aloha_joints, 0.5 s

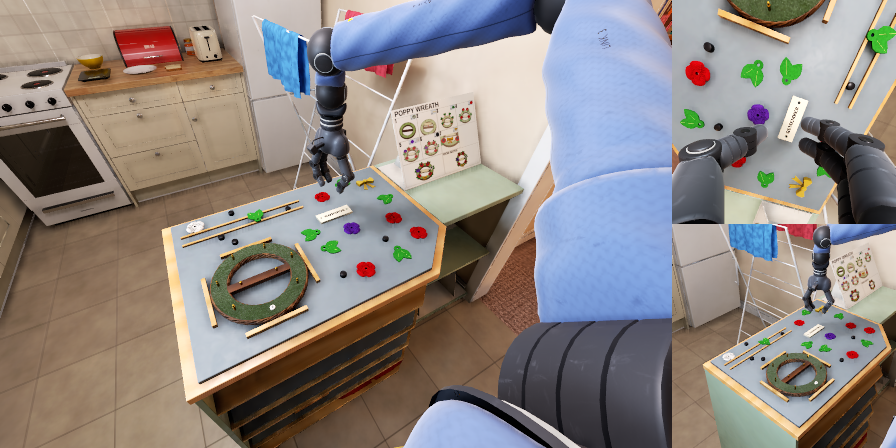R joints 120 47 -128 100 -72 17 124, 778 -388 177, 0 0 -100, 96 27 0, 41, tips 0 -33 176, 15 31 177, -15 31 177. Torso joints 661. Base. Camera 130 -47 682, 65 -35 -68, -48 -88 0
[2.099, 0.815, -2.231, 1.752, -1.255, 0.294, 2.164, 0.27, 0.000, -0.033, 0.176, 0.015, 0.031, 0.177, -0.015, 0.031, 0.177, 0.661, 0.000, 0.000, 0.000]

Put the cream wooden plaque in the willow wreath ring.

[2.018, 0.809, -2.237, 1.679, -1.205, 0.250, 2.316, 0.31, 0.000, -0.036, 0.176, 0.015, 0.035, 0.178, -0.015, 0.035, 0.178, 0.660, 0.000, 0.000, 0.000]
